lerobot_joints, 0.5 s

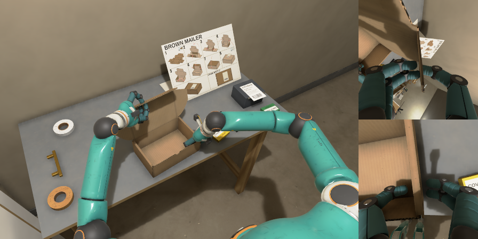R joints 89 54 -63 98 -119 77 -27, 611 -137 30, 39 6 -92, 3 -100 -6, 33, tips 0 -28 130, 12 22 131, -12 22 131. L joints 84 40 -24 78 -103 53 9, 723 32 247, 55 -75 -37, 56 1 83, 1, tips 0 12 130, 12 -10 125, -12 -3 130. Torso joints 405. Base. Camera 46 276 930, 58 -34 -74, -50 -87 1
{"right_j1.pos": 89.1, "right_j2.pos": 54.4, "right_j3.pos": -62.5, "right_j4.pos": 97.9, "right_j5.pos": -118.7, "right_j6.pos": 76.5, "right_j7.pos": -27.0, "right_grip.pos": 26, "right_thumb_x.pos": 0.0, "right_thumb_y.pos": -28.3, "right_thumb_z.pos": 130.2, "right_index_x.pos": 11.5, "right_index_y.pos": 22.0, "right_index_z.pos": 130.8, "right_middle_x.pos": -11.5, "right_middle_y.pos": 22.1, "right_middle_z.pos": 130.8, "left_j1.pos": 83.5, "left_j2.pos": 40.2, "left_j3.pos": -24.4, "left_j4.pos": 78.3, "left_j5.pos": -102.5, "left_j6.pos": 52.8, "left_j7.pos": 8.9, "left_grip.pos": 1, "left_thumb_x.pos": 0.0, "left_thumb_y.pos": 11.5, "left_thumb_z.pos": 130.4, "left_index_x.pos": 11.5, "left_index_y.pos": -9.9, "left_index_z.pos": 125.3, "left_middle_x.pos": -11.5, "left_middle_y.pos": -2.7, "left_middle_z.pos": 129.5, "t1.pos": 404.9, "forward.pos": 0.0, "left.pos": 0.0, "turn_left.pos": 0.0}

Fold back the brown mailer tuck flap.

{"right_j1.pos": 89.5, "right_j2.pos": 54.5, "right_j3.pos": -62.3, "right_j4.pos": 97.8, "right_j5.pos": -118.2, "right_j6.pos": 76.8, "right_j7.pos": -27.2, "right_grip.pos": 24, "right_thumb_x.pos": 0.0, "right_thumb_y.pos": -24.4, "right_thumb_z.pos": 129.7, "right_index_x.pos": 11.5, "right_index_y.pos": 23.2, "right_index_z.pos": 130.6, "right_middle_x.pos": -11.5, "right_middle_y.pos": 22.1, "right_middle_z.pos": 130.5, "left_j1.pos": 83.4, "left_j2.pos": 40.1, "left_j3.pos": -24.3, "left_j4.pos": 78.3, "left_j5.pos": -102.6, "left_j6.pos": 52.5, "left_j7.pos": 9.0, "left_grip.pos": 0, "left_thumb_x.pos": 0.0, "left_thumb_y.pos": 2.8, "left_thumb_z.pos": 127.2, "left_index_x.pos": 11.5, "left_index_y.pos": -12.8, "left_index_z.pos": 129.3, "left_middle_x.pos": -11.5, "left_middle_y.pos": 9.7, "left_middle_z.pos": 122.3, "t1.pos": 404.9, "forward.pos": 0.0, "left.pos": 0.0, "turn_left.pos": 0.0}
